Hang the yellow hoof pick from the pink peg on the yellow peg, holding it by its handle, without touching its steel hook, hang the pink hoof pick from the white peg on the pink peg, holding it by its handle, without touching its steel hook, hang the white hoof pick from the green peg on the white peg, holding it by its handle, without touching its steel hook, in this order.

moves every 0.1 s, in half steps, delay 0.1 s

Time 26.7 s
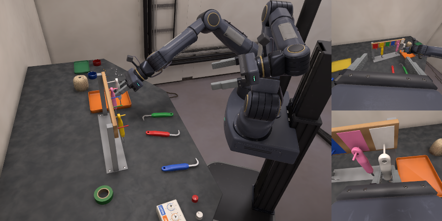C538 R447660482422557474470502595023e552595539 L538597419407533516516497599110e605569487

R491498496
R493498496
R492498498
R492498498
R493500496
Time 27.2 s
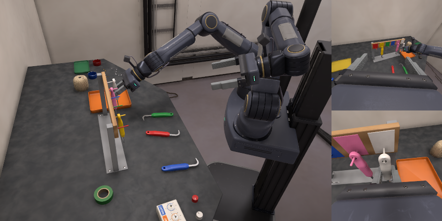C538 R444660482422557474470502595023e550598539 L538597420407533516516497599110e605569487

R493500496
R493498496
R492498498
R492500498
R494502499
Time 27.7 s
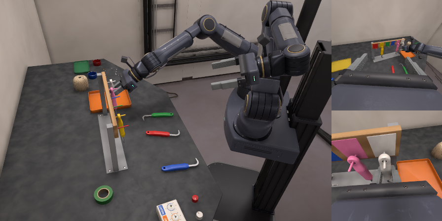C538 R441660481422557474470502595023e548602538 L538597420407533516516497599110e605569487

hold
hold
hold
R502498500500500500525
hold
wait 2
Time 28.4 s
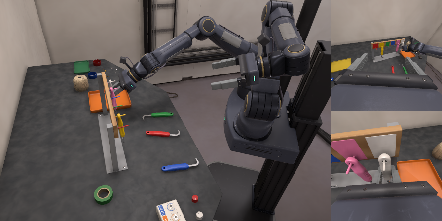C538 R441660480422557474470502595023e548602538 L538597419407533516516497599110e605569487

hold
hold
R510496502
R521494506
R537486510
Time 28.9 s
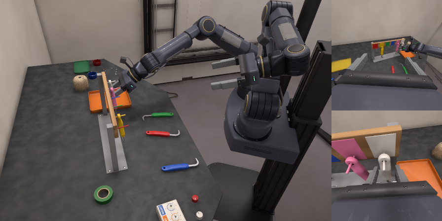C538 R442660481422557474470502595048e549600539 L538597419407533516516497599110e605569487

R554482515
R569470521500500500540e551422502
R581458525500500500540e562416507
R579450523500500500540
R567452520500502500540
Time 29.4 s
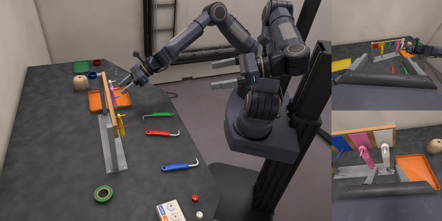C538 R458652486422556474470502595065e563580541 L538597419407533516516497599110e605569487

R552458515500502498538
R533470509500500498500
R517484506
R508494502
hold
